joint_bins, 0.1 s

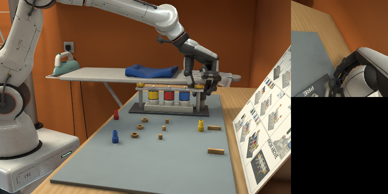R joints -43 15 92 -23 41 -10, 562 445 83, 14 -13 -98, 69 72 0, 27, tips 19 42 177, 34 90 178, 9 90 178, -14 57 94, -30 56 84. Torso joints 368. Base. Camera 872 -500 320, -49 83 -26, 86 50 -1

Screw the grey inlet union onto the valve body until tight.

123 131 124 105 141 160 22 128 129 128 128 128 128 128 128 128 128 128 128 128 128 128 128 128 128 128
